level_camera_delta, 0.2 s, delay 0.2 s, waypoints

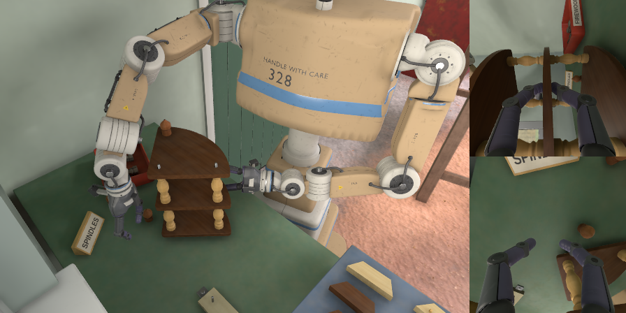R -270 728 550, 1 100 0, 25 0 97, 39, tips 0 -28 146, 0 27 147. L -75 665 678, -99 -1 11, -1 100 0, 5, tips 0 11 145, 0 -11 145. Base. Camera 802, 0 66 75, 100 0 0

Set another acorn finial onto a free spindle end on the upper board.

R500500550500501500499t500499500i500500500 L500500500500502500495t500470481i500543467 B500500500
